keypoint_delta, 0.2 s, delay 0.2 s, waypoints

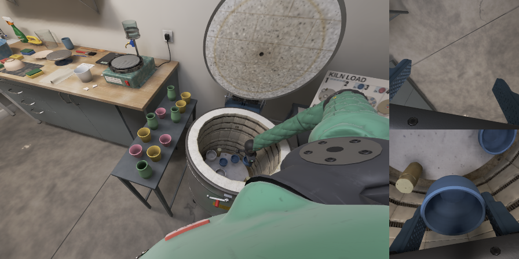R 408 1027 547, 18 98 1, -8 0 100, 71. L -866 214 39, 0 100 0, -87 0 -50, 110. Base. Head -30 50. Camera 1267, 0 77 64, 100 0 0

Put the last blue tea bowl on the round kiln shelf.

R505593499504499506497500495 L499501499 B500500500
